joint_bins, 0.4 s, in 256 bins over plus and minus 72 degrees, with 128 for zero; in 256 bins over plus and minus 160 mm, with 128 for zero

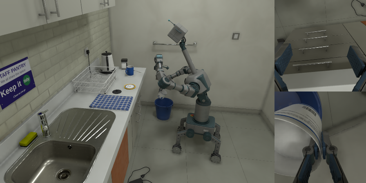R joints 95 67 -96 81 -105 41 -67, 618 -495 430, 35 -1 -94, 94 -3 35, 5. L joints 147 39 -76 100 120 -115 71, 490 166 931, 0 0 -100, 0 100 0, 96. Torso joints 44. Base. Camera 41 2049 1753, 31 -84 -45, -94 -34 -1

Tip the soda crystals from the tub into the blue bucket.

121 134 131 138 100 107 152 0 128 128 128 128 128 128 128 255 128 128 128 128
